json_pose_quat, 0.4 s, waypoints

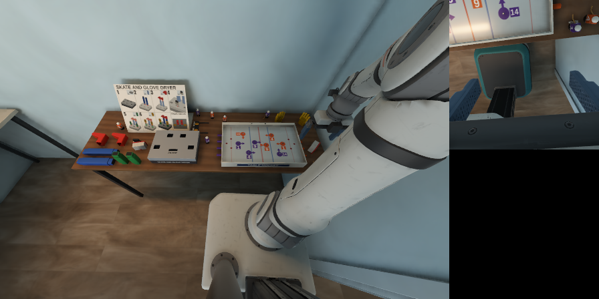R 377 -204 1098, 0 0 -100, 0 -100 0, 110. Base. Head 3 58. Camera -8 153 1584, 53 2 -85, 5 -100 0
{"arm": {"position": [0.377, -0.204, 1.098], "rotation": [0.000, 1.000, 0.000, 0.000], "gripper": 0.110}, "base": [0.000, 0.000, 0.000], "head": [0.046, 1.009]}

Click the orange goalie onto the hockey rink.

{"base": [-0.026, 0.002, 0.035]}
